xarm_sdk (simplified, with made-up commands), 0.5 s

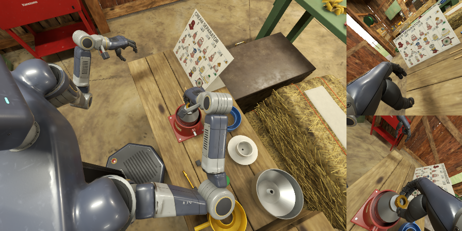R 476 -54 244, 0 0 -100, 26 97 -1, 30, tips 15 23 124, 24 68 126, 6 68 125, -10 43 56, -22 41 51. L 422 398 218, 26 0 -96, -96 0 -26, 60, tips 15 -9 124, 23 -84 126, 7 -84 125, -10 -40 66, -21 -39 59. Base. Camera 229 -263 864, 23 32 -92, 80 -60 -1
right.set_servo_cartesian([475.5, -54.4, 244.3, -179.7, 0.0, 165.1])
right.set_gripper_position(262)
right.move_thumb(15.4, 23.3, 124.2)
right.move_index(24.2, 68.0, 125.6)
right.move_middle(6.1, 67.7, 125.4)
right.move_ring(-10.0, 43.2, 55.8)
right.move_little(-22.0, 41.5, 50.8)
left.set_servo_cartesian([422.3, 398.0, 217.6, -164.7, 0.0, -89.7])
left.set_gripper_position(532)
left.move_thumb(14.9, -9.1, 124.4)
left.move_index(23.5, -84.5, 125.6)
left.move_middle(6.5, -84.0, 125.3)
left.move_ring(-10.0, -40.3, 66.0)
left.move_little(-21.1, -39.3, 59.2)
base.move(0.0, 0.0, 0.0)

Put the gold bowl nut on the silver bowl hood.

right.set_servo_cartesian([476.1, -53.2, 238.8, -179.7, 0.2, 164.8])
right.set_gripper_position(131)
right.move_thumb(16.0, 32.9, 122.5)
right.move_index(23.5, 62.6, 124.4)
right.move_middle(6.0, 63.3, 124.1)
right.move_ring(-10.3, 42.5, 56.1)
right.move_little(-21.7, 41.5, 50.7)
left.set_servo_cartesian([422.3, 398.0, 217.5, -164.8, 0.0, -89.7])
left.set_gripper_position(536)
left.move_thumb(15.0, -9.2, 124.4)
left.move_index(23.5, -84.6, 125.6)
left.move_middle(6.5, -84.2, 125.4)
left.move_ring(-10.1, -40.3, 66.2)
left.move_little(-21.5, -39.3, 58.5)
